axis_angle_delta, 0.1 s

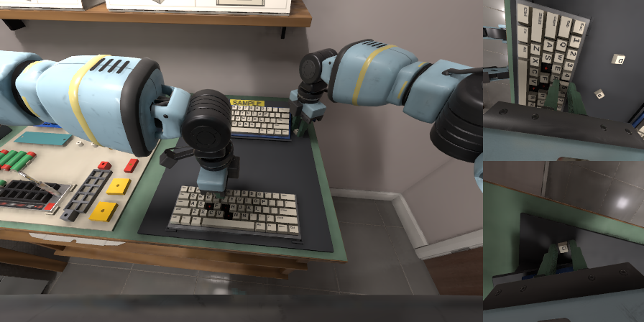R 673 -191 20, 0 0 -100, -92 -39 0, 25. L 427 49 48, 1 0 -100, 100 -9 1, 17. Base. Head 0 51. Camera 214 0 426, 62 0 -78, 0 -100 0

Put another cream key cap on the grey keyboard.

right position: 0.0 0.1 -0.1; rotation: 0.52 0.75 0.41 0.1; gripper: 1.4
left position: 0.0 0.0 -0.1; gripper: 3.2
base: 0.0 0.0 0.0
